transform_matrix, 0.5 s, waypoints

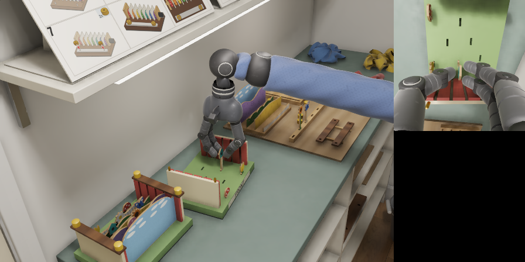R 827 -661 914, 7 -1 -100, 78 -62 6, 12, tips 0 -18 177, 15 17 178, -15 16 178. Base. Camera 1037 319 1595, -12 -84 -52, -98 19 -7
matrix: 0.617 0.784 0.071 0.827 0.786 -0.618 -0.006 -0.661 0.040 0.059 -0.997 0.914; gripper: 0.012; thumb: 0.000 -0.018 0.177; index: 0.015 0.017 0.178; middle: -0.015 0.016 0.178
base: 0.000 0.000 0.000

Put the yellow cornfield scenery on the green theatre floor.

matrix: 0.617 0.784 0.071 0.815 0.787 -0.617 -0.019 -0.669 0.029 0.067 -0.997 0.954; gripper: 0.016; thumb: 0.000 -0.020 0.177; index: 0.015 0.019 0.178; middle: -0.015 0.019 0.178
base: 0.000 0.000 -0.001
